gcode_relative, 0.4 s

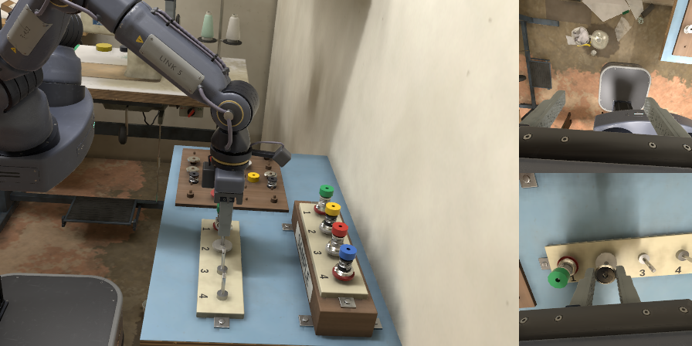R 495 -447 920, 0 0 -100, -2 -100 0, 29. L 356 206 1124, 0 0 -100, 0 -100 0, 110. Base. Camera 430 -1270 1451, 13 88 -46, 99 -9 11

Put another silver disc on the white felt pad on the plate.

T1 G91 G1 X0.4 Y0.4 Z-10.2 A0.0 B0.0 C0.0 S20.9
